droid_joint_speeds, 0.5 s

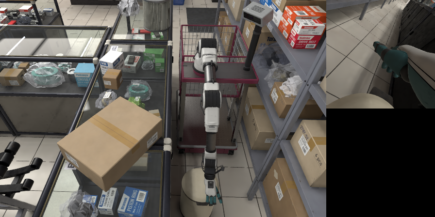R joints 1 97 4 62 5 -20 -9, 990 -76 416, 7 0 -100, 100 0 7, 0, tips 65 96 79, 23 81 105, 5 84 111, -13 78 106. Camera 1683 -345 1822, -73 -2 -69, -3 100 0

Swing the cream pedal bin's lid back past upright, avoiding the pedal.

[-0.06, 0.08, -0.02, -0.08, 0.06, -0.01, 0.00, 1.00, 0.000, 0.000, 0.000, 0.000, 0.000, 0.000, 0.000, 0.000, 0.000, 0.000, 0.000, 0.000]
